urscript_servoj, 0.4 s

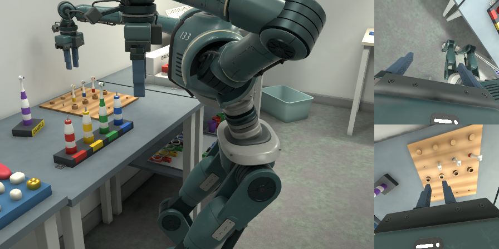R joints 92 56 -83 73 -91 99 47, 527 -409 969, 0 1 -100, -50 -87 0, 28. L joints 32 121 4 127 135 -102 34, 233 345 1138, 0 0 -100, 0 -100 0, 110. Torso joints 350. Base. Camera 199 1117 1381, -7 -91 -40, -100 8 1
servoj([1.5980, 0.9856, -1.4431, 1.2776, -1.5932, 1.7203, 0.8166]) # right
rq_move(189) # right
servoj([0.5522, 2.1062, 0.0722, 2.2107, 2.3561, -1.7744, 0.5879]) # left
rq_move(0) # left
set_torso([0.350])
set_base([0.000, 0.000, 0.0000])

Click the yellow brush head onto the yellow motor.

servoj([1.4842, 0.9697, -1.4661, 1.1688, -1.6303, 1.5804, 0.7122]) # right
